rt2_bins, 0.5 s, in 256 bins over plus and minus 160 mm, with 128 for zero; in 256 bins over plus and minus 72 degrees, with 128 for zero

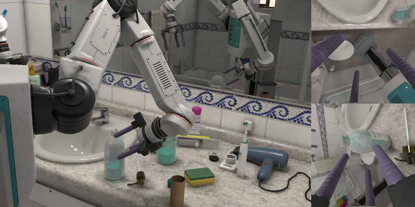R 336 -436 1007, 58 57 -57, 40 -82 -41, 72. L 566 -95 1138, -22 -21 -95, -54 -79 30, 116. Camera -753 -169 1551, 89 -31 -33, -32 -95 4

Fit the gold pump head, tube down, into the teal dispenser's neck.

0 124 114 137 107 132 157 97 128 128 128 128 128 128 0
